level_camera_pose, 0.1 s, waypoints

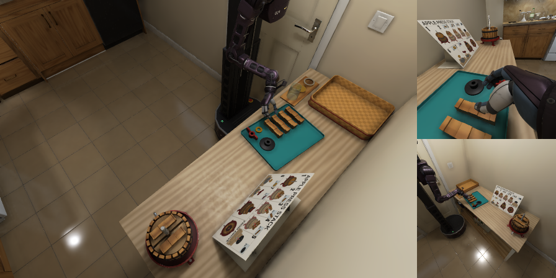R 329 950 755, 40 71 -58, -82 0 -57, 39, tips 13 14 105, 20 65 105, 6 66 105, -8 34 56, -18 33 50. Base. Camera 1066, -2 85 53, 100 2 0
R582737439540571442418500443039t500500500i500500500m500500500r500500500l500500500 B500500500

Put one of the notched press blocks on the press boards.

R580748443540571442417500444039t499499500r500500499
